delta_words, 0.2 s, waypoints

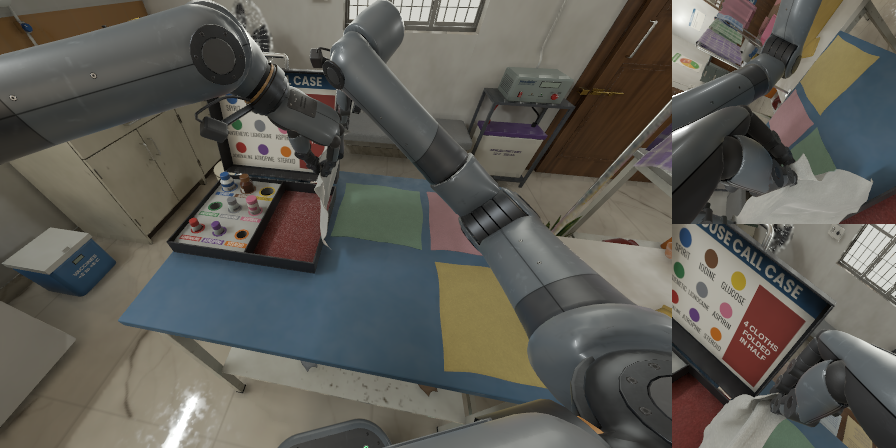R 13 261 586, -14 99 2, -4 -2 100, 0, tips 16 37 124, 24 48 124, 6 47 125, -14 43 56. L -27 245 379, 4 94 33, -100 2 8, 0, tips 17 -40 124, 24 -53 125, 6 -50 126, -14 -43 56. Base. Head -11 46. Camera 522, 0 72 70, 100 0 0

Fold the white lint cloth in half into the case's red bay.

R left 18 down 2 away 3 tipaway 0 open 1t502519494i499493497m500492495r500500500 L left 18 down 3 away 2 tipaway 1t502481492i499509497m500510494r500501501 B500500500
